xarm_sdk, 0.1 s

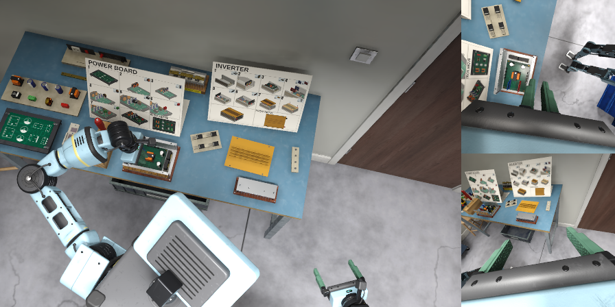R 428 -413 378, 59 58 -57, 71 -71 1, 110. L 430 361 266, 8 -25 -97, -94 -33 1, 13. Base. Camera 121 -108 1738, 32 13 -94, 52 -85 6
right.set_servo_cartesian([428.0, -413.3, 378.0, 179.2, -55.2, 45.6])
right.set_gripper_position(850)
left.set_servo_cartesian([430.2, 360.5, 266.2, 179.5, -14.9, -70.4])
left.set_gripper_position(101)
base.move(0.0, 0.0, 0.0)

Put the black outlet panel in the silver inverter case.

right.set_servo_cartesian([428.0, -413.1, 378.0, 179.2, -55.1, 45.6])
left.set_servo_cartesian([430.3, 360.8, 265.9, 179.4, -14.9, -70.4])
base.move(-0.1, 3.1, -0.1)
